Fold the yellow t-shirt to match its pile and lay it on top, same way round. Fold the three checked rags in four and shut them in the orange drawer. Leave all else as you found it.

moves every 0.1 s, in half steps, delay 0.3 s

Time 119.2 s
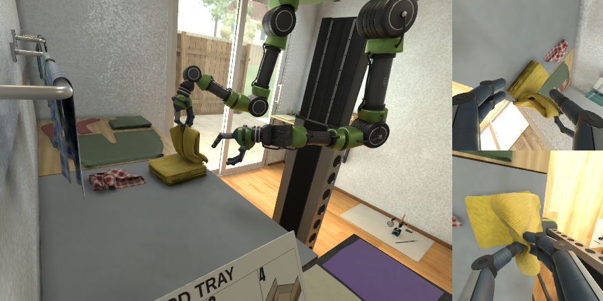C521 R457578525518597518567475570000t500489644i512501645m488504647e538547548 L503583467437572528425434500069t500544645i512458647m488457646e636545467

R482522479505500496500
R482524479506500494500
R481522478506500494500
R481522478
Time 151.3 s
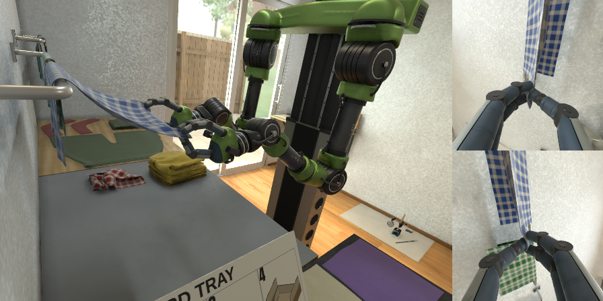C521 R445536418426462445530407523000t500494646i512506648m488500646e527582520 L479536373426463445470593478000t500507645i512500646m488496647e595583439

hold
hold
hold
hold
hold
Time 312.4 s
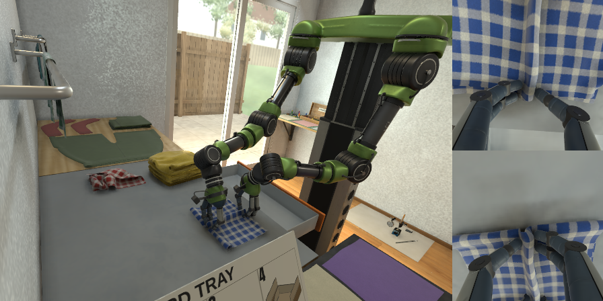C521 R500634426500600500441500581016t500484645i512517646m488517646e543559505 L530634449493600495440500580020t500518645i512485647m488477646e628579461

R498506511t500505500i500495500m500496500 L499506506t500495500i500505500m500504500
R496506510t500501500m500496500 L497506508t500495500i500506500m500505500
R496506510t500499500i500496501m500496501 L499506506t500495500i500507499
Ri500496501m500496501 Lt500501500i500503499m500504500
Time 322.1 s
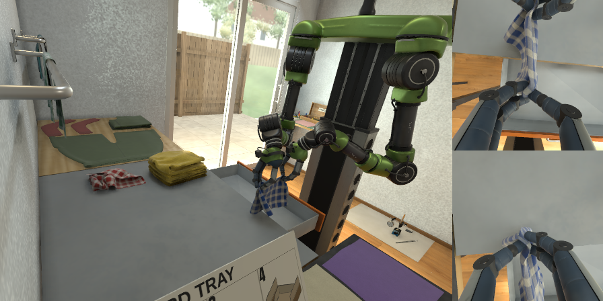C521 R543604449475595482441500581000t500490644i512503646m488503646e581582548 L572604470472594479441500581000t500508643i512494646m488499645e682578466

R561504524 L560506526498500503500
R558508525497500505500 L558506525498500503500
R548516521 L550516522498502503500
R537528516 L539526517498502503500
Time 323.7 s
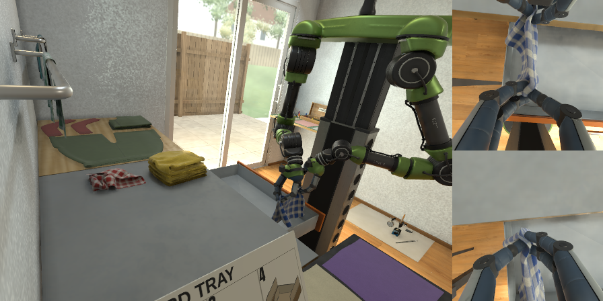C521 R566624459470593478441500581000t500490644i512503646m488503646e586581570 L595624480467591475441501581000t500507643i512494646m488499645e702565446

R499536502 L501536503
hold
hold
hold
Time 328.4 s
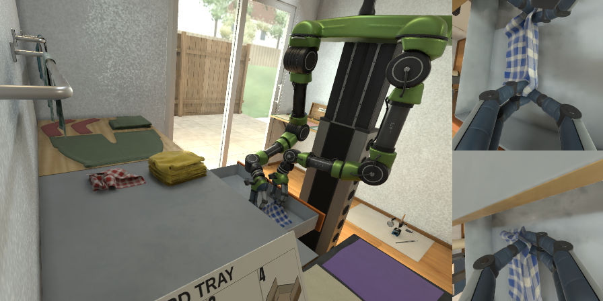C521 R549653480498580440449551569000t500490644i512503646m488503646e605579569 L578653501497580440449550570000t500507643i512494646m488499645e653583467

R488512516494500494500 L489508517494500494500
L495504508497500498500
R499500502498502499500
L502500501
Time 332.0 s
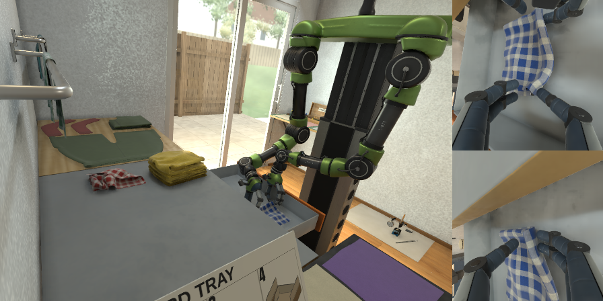C521 R546656483501576435452558566028t500477646i512522646m488523647e604580564 L575656505501576435451557566028t500523645i512478646m488478646e645582473

R490484508521496508500 L494486510518498509500
R491480506520496510500 L495482508518498509500
R493476503519498512500 L496476507517498511500
R494472501517500511500 L497472505517498511500
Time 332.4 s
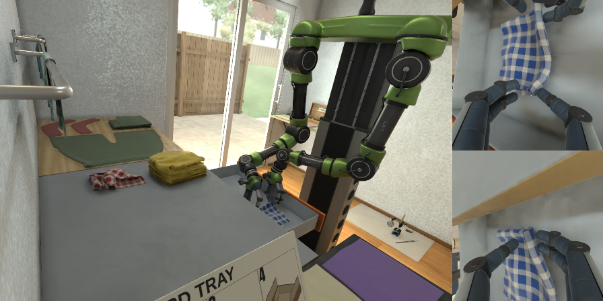C521 R545655485500581442448550570028t500477646i512522646m488523647e605580565 L574654506500581442449550570028t500523645i512478646m488478646e647582471

R496470502517500511500 L500472504516500512500
R496470502517500511500 L501472503516500512500
R497470501517500511500 L501470503516500512500
R500466496515500510500 L501466498514500511500
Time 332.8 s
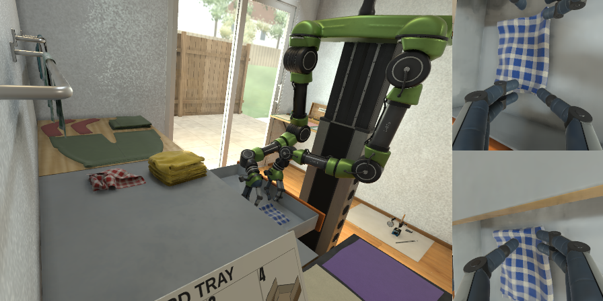C521 R544651485495587451445539574028t500477646i512522646m488522647e606579567 L573650508495586450445539574028t500523645i512478646m488478646e651583468

R503462492512500507500 L503464492512500510500
R503458488511500509500 L503460488511500509500
R504458486509500508500 L507460485509500508500
R505458484509500508500 L507458485509500508500
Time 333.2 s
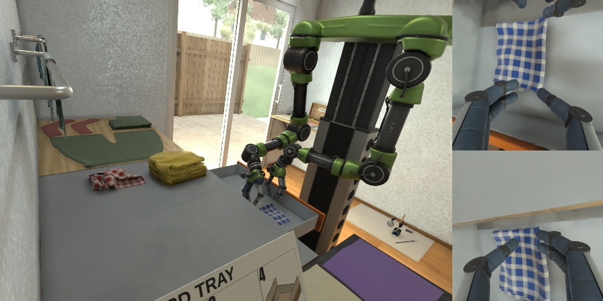C521 R543645485490591459443529577028t500477646i512522646m488522647e606578570 L573645508489590458443529577028t500523645i512478646m488478646e656582464

R505458484509500508500 L507460485509500508500
R505458484509500508500 L506460487509500508500
R505458484510500506500 L506460487509500508500
R504458486510500506500 L506458487509500508500
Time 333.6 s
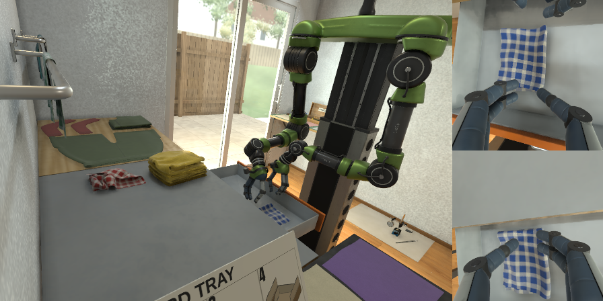C521 R544638483486592464442522578028t500477646i512522646m488522647e605578573 L574638505485592463442522578028t500523645i512478646m488478646e661582460

R504458486510500506500 L507460485508500510500
R504458486509500508500 L507460485508500510500
R505460484509500508500 L507460485509500508500
R505460484511500509500 L506458487509500508500
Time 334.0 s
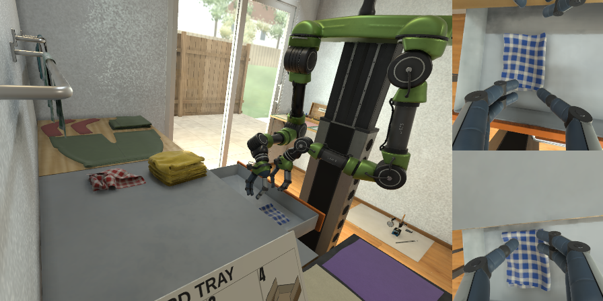C521 R544632481482594470441515580028t500477646i512522646m488522647e603578574 L574631503480593468441515580028t500523645i512478646m488478646e666581457

R504460486510500506500 L506462487509500508500
R504472490507500504500 L503472492
R502484497503500502500
L500494500
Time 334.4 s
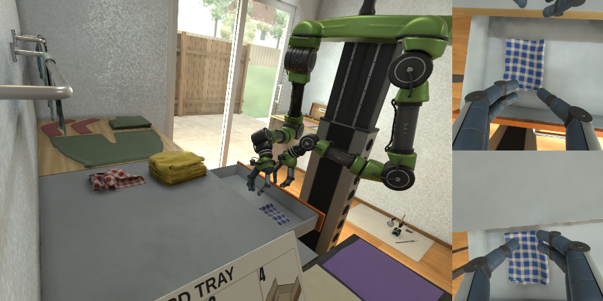C521 R545625478478594475441507580028t500477646i512522646m488522647e599579574 L575625501475593473441507580028t500523645i512478646m488478646e671580455

R500498500
hold
hold
R479482499498494511500t500491500i500508500m500508500 L501486472492508505500t500509500i500491500m500491500
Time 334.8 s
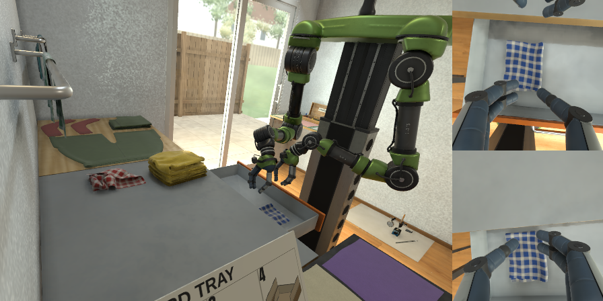C521 R545623478477594477441505580028t500477646i512522646m488522647e598579574 L575623500474593474440506580028t500523645i512478646m488478646e672580454

R456466498499486521500t500486500i500513500m500513500 L500474443485514512500t500513500i500487500m500487500
R438452497496482528500 L500464422479520515500
R432448495497480531500i500508500 L499462415478520517500
R431446497496480533500 L499460415475520517500
R431448497496480533500 L500460413475520517500
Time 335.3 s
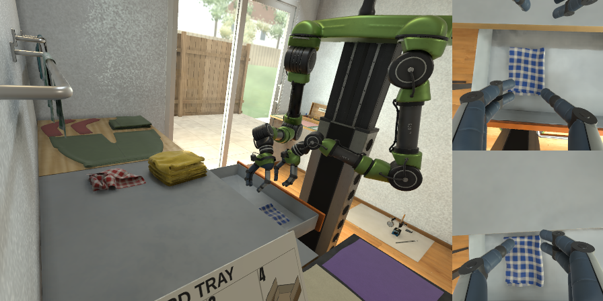C521 R539619477470592474436500577049t500466646i512532647m488532647e598580572 L575620493468590470445508583049t500534646i512468647m488468646e677578453

R431448497497480531500 L499460415475520517500
R433448498497480531500 L498460413475522517500
R431448497497480531500 L498460413475522517500
R432450495496482533500 L496460412473520516500
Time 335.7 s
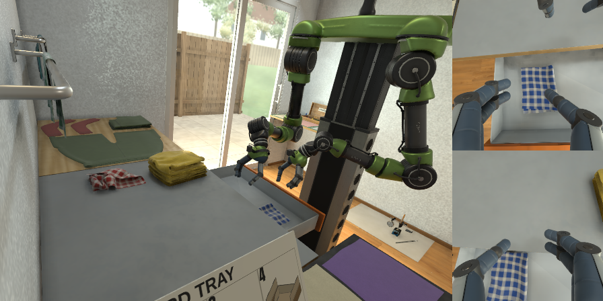C521 R527610476457584468428490569055t500463646i512535647m488535647e596581567 L574613478456582463455515588054t500536645i512465646m488465646e688575454

R439456488499484535500 L482464416470518514500
R447464479502484539500 L465466421465516511500
R453472470503486540500 L452470423461514509500
R455476467504486543500 L445472423460512508500
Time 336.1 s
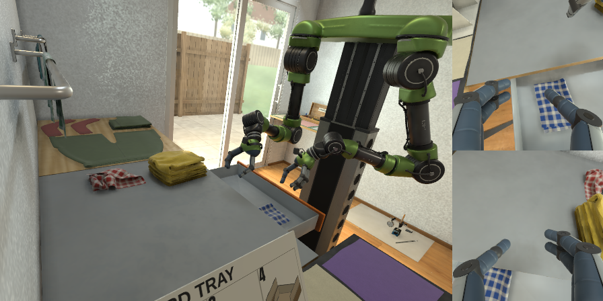C521 R515601475446575461424477561055t500463646i512535647m488535647e593582562 L573606463444571458464524590054t500536645i512465646m488465646e696572463

R455476467502488542500 L445472423459512505500
R455476467502486542500 L445472423459512505500
R456474465502486542500 L446472424461512506500
R456476468505486541500 L446472424461512506500
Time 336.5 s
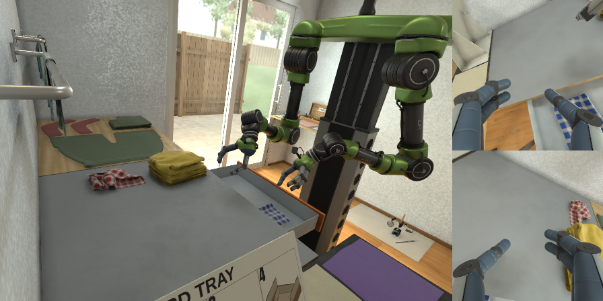C521 R507597470433561457427458554055t500463646i512535647m488535647e590582560 L564601450437558449469542585054t500536645i512465646m488465646e690575470

R456476468504486543500 L446472424460512508500
R456476468504486543500 L446472421460512508500
R456476468502486542500 L446472421460512508500
R455476467503488540500 L447472422461512506500
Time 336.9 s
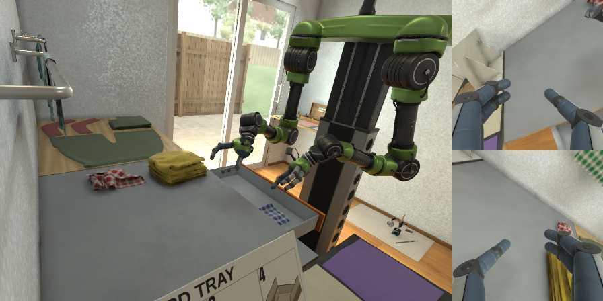C521 R499592464424545453435440547055t500463646i512535647m488535647e587583557 L554596437431543442474560576054t500536645i512465646m488465646e681578473

R455474467503488540500 L446472424461512506500
R455476467503488540500 L447472422461512506500
R455474467502486542500 L447472422461512506500
R455476467504488543500 L445470423460512508500
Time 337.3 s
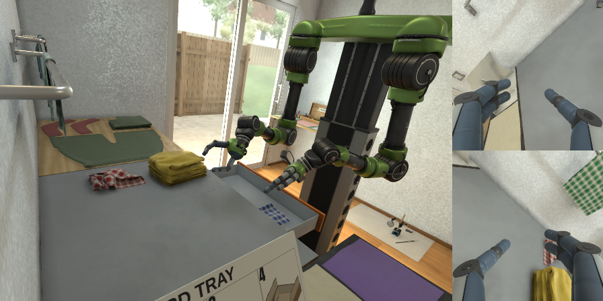C521 R491588458420528447448425541055t500463646i512535647m488535647e584583554 L545591424425526439476575562054t500536645i512465646m488465646e671580474

R455476460502492542500 L438470426460506508500
R454476450502498542500 L430472430460500508500
R452476441501502540500 L424472433461494509500
R452476437502504539500 L423472435461492509500
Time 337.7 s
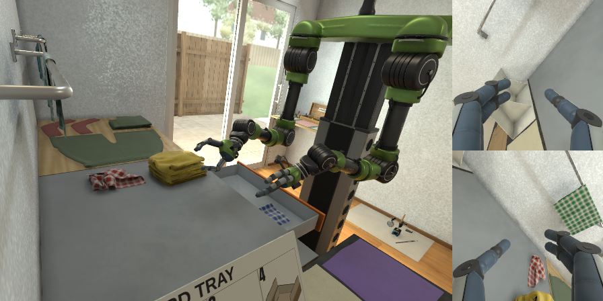C521 R482584452419509442465414536055t500463646i512535647m488535647e580583551 L535586410420509440476586545054t500536645i512465646m488465646e661582471

R452476437502504539500 L421472434461492509500
R452476437502504539500 L423472435461492509500
R451476439501504540500 L423472435461492509500
R451476439501504540500 L423472435461492509500
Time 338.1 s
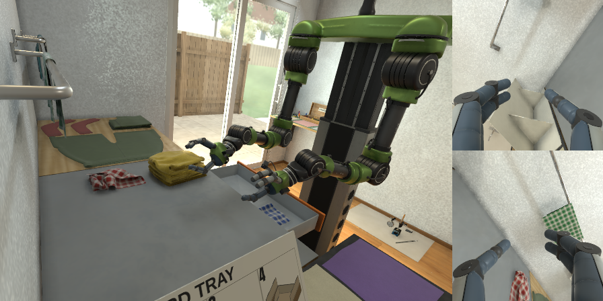C521 R474580441418491443486408535055t500463646i512535647m488535647e574582543 L522581399422491438471593523054t500536645i512465646m488465646e648583465

R451476439501504540500 L421472434461492509500
R451476439502504539500 L421472434461492509500
R449476438502504539500 L421472434463490510500
R450476440502504539500 L423472435463492510500
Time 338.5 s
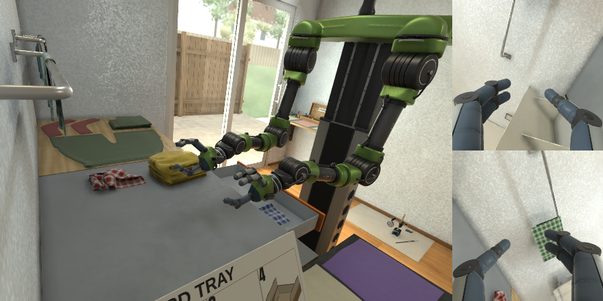C521 R465575431421472445509407535055t500463646i512535647m488535647e566579534 L508577387426473438465594500054t500536645i512465646m488465646e634580459

R458478447500504533500 L432474443467494508500
R467482455501502529500 L443478452472494506500
R472484461501502524500 L452480460476494504500
R480486471502500520500 L463484472483496504500
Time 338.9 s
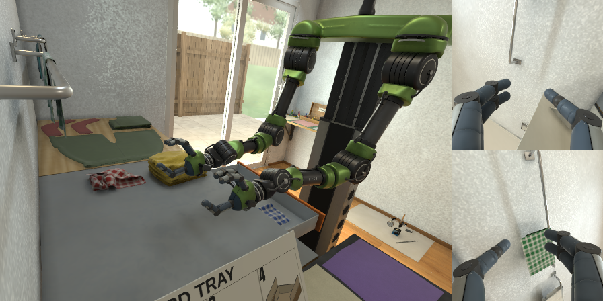C521 R456571421428455447531411534055t500463646i512535647m488535647e557574523 L495572376431456443461589478054t500536645i512465646m488465646e618575450

R489490484 L479490484489500503500
L492496495
hold
hold
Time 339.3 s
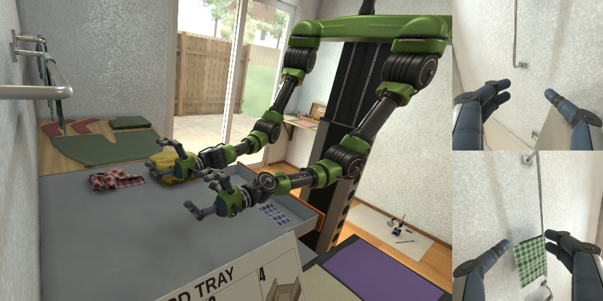C521 R452569415434447447541415533055t500463646i512535647m488535647e552569516 L488569370434448446459585467054t500536645i512465646m488465646e609569445

hold
hold
hold
L503496502
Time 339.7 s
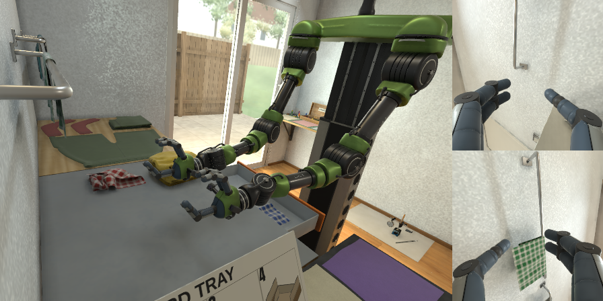C521 R452569415434447447542415533055t500463646i512535647m488535647e551569516 L488569370434447447459585467054t500536645i512465646m488465646e608569445

R502496504
R502494504
hold
hold
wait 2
